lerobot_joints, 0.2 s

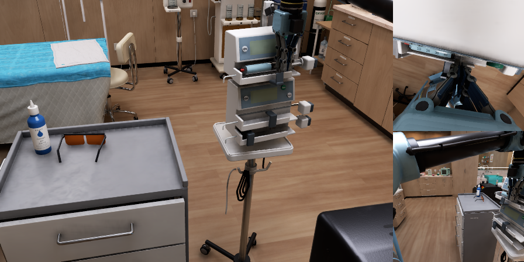R joints -70 15 77 0 90 16, 484 617 1147, 0 1 -100, 81 -59 -1, 2. Camera -547 261 1517, 72 48 -50, 55 -83 0
{"j1.pos": -70.2, "j2.pos": 14.5, "j3.pos": 76.5, "j4.pos": -0.4, "j5.pos": 89.5, "j6.pos": 16.2, "grip.pos": 2}

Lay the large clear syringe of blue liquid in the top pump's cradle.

{"j1.pos": -70.2, "j2.pos": 14.4, "j3.pos": 77.3, "j4.pos": -0.3, "j5.pos": 89.5, "j6.pos": 16.2, "grip.pos": 0}
